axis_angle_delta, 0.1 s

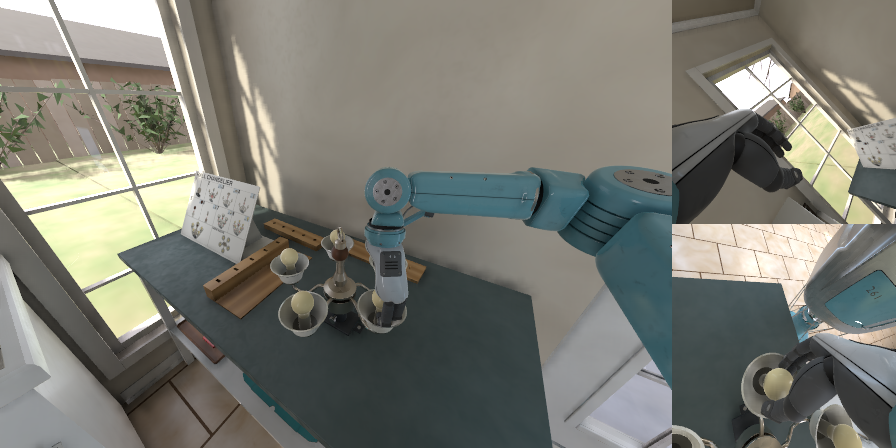R 470 -220 196, 41 -12 -91, -87 26 -42, 53, tips 15 13 124, 22 80 125, 4 81 126. L 534 472 700, 57 0 -82, -82 0 -57, 30, tips 16 -24 124, 21 -69 125, 4 -69 125. Base. Head -18 28. Camera 194 -29 535, 83 -28 -48, -31 -95 0

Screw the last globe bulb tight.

right position: 0.1 -0.1 0.0; rotation: 0.00 0.00 1.00 28.5; gripper: 5.3; thumb: 0.0 0.0 0.0; index: 0.0 -0.1 0.0; middle: 0.0 0.1 0.0
left position: 0.0 0.0 0.0; thumb: 0.0 0.0 0.0; index: 0.0 0.0 0.0; middle: 0.0 0.0 0.0
base: 0.0 0.0 0.0
head: -0.1 0.0
